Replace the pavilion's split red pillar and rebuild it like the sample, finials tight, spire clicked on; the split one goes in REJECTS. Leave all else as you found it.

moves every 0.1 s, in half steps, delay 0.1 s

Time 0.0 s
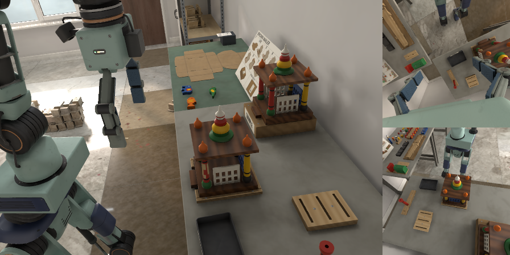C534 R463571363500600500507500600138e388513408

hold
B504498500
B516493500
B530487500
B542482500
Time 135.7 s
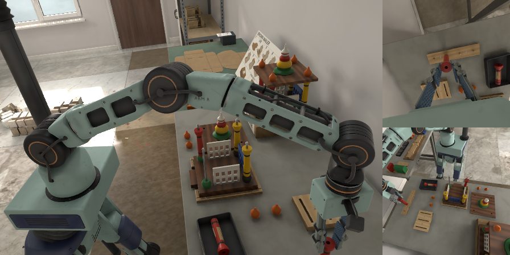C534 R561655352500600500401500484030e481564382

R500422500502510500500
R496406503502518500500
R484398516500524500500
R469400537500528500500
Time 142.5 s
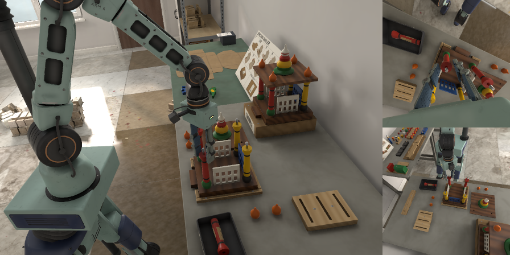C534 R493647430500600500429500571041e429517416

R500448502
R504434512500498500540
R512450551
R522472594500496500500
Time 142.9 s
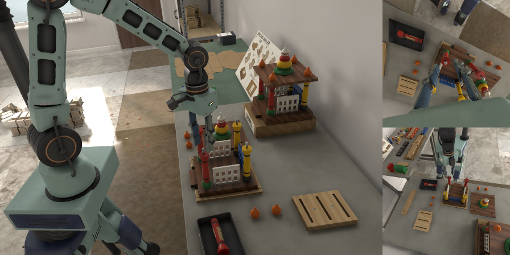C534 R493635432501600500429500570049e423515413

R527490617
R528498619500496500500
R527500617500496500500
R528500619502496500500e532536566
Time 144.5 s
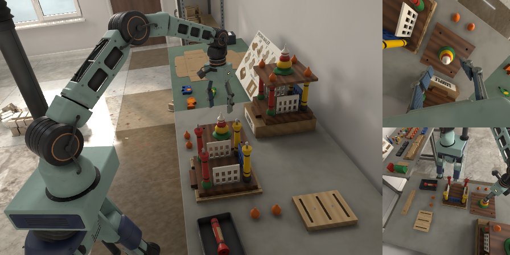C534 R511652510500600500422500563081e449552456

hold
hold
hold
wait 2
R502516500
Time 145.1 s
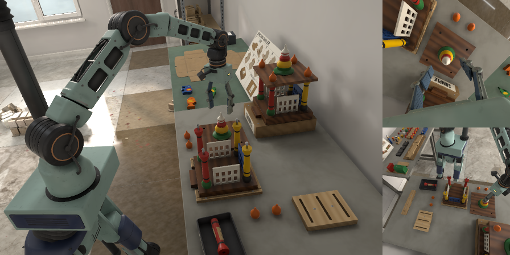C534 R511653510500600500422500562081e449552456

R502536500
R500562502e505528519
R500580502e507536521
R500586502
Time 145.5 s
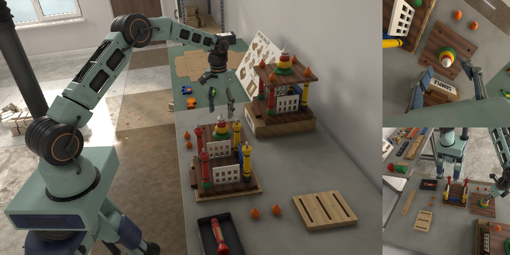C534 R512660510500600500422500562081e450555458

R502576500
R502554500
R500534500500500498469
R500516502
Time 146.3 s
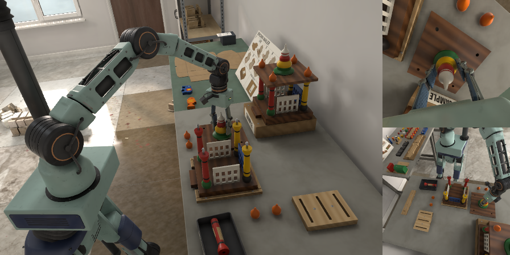C534 R512679510500600500422500562056e453564461

hold
hold
R502496500500500500490
R502492500
R500486500
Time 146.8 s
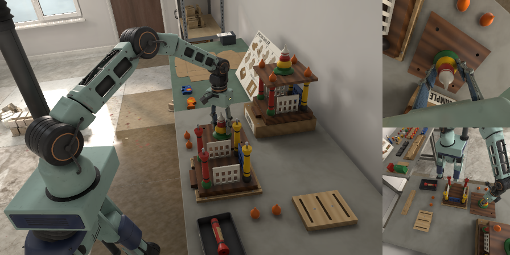C534 R512679510500600500422500562056e453564461

R500478502
R500476500
R500474500
hold
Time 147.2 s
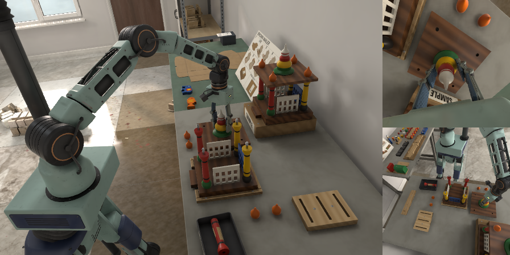C534 R512675510500600500422500562056e453563461

hold
hold
R500496500
hold
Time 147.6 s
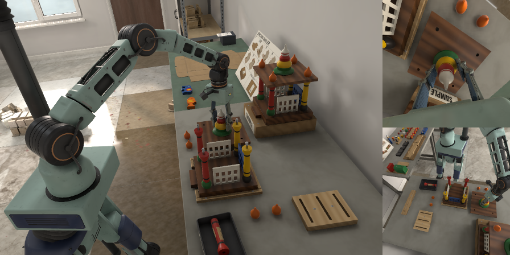C534 R512674510500600500422500562056e452562460

hold
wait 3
R500478500
R498456500
R498426498
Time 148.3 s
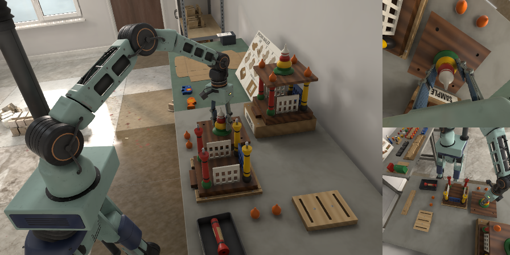C534 R512673510500600500422500562056e452561460

R498404498
R500390498
R499388494
R497390482
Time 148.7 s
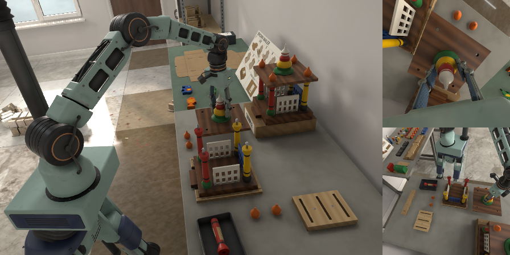C534 R512654510501600500422501562056e449552456

R497398468
R496408448
R495420428e471442456
R493440410
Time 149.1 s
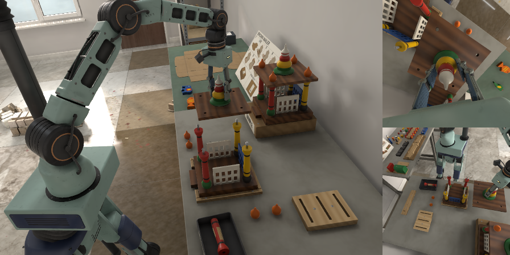C534 R511632504501600500422501562056e445541449

R492458402
R493476396
R492488394
R492496392
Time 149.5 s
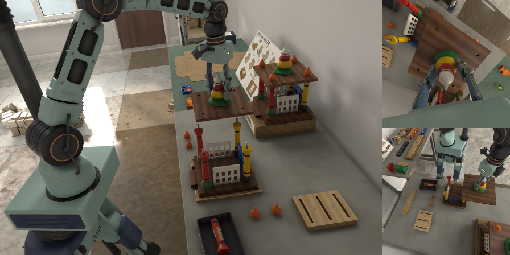C534 R510623483501600500422500562056e438528436

R494498390
R494498392
R494500402
R494510432
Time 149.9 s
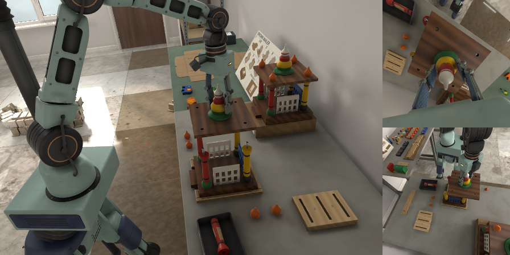C534 R508623459501600500421500562056e433521424

R497520466
R501516490
hold
hold
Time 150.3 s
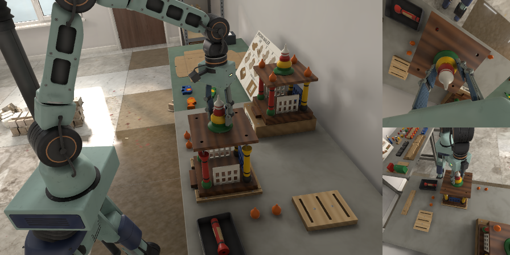C534 R508626449500600500421500562056e432520421

R498496500
hold
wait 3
R502504502
R504510501
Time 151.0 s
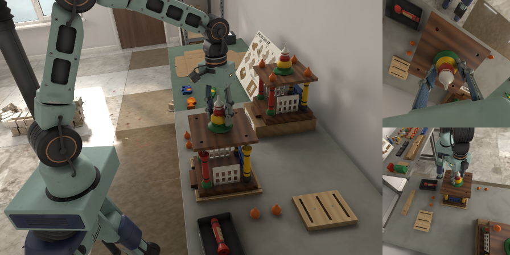C534 R508626449500600500421501562056e432520421

R502512502
R500510500
R500508500
R500508500
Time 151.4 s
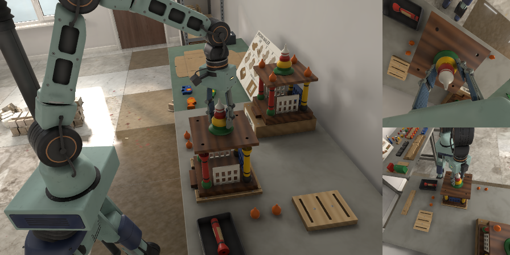C534 R508629450500600500421501562056e434521422

hold
hold
hold
R500504498
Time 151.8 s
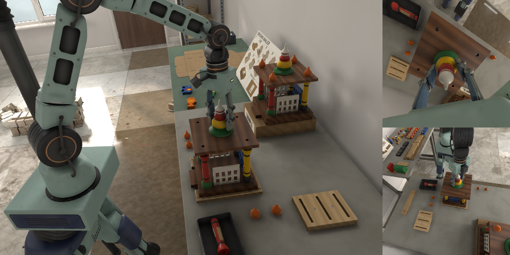C534 R508631450500600500421501562056e434521422

R500512498
R500516500
R500516500
R500514500
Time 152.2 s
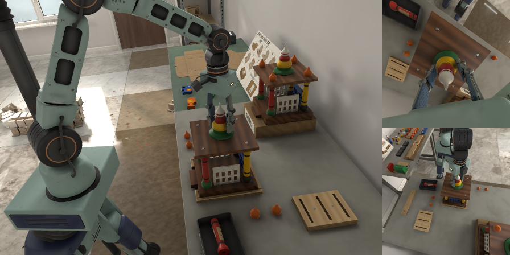C534 R508634450500600500422500562056e435521422

R500512500e503504510
Re501502508
hold
hold
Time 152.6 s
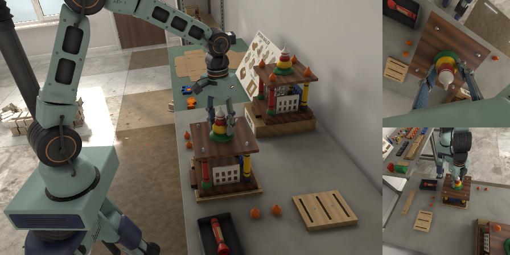C534 R508636450500600500422501562056e436522424

R500498500
hold
hold
hold
R500498500
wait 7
R500500500500500500512
hold
hold
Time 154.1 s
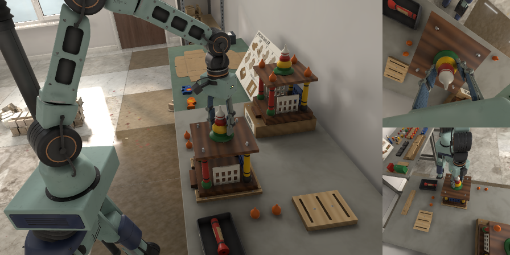C534 R509635450501600500422501562059e436522424

hold
R500498500
R498486500
R498470500
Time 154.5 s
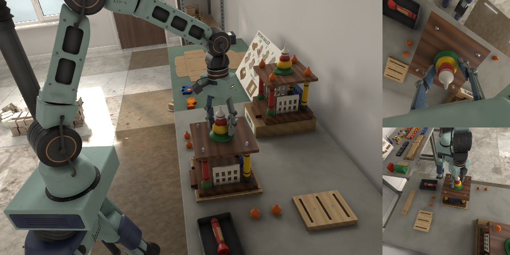C534 R509635450500600500422500562068e436522424

R498442500
R500416500
R500396498500492502500
R496390501500484502480
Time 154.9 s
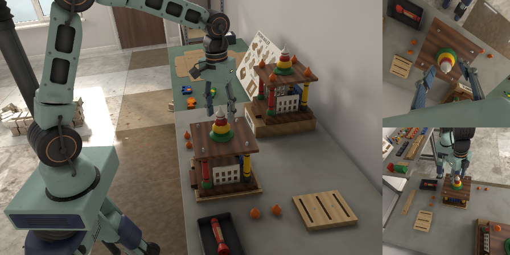C534 R508620450501600500421501561068e432519421

R485398524500474500500
R471410553500468500500
R456448583498468500500
R444482603498468502500
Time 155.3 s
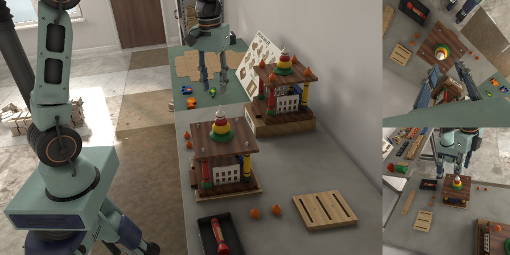C534 R504599457501600501411501545048e426516417

R438500614498470502500
R438502614500472500500
R439506610502472500500
R441512610502470502500e497516547
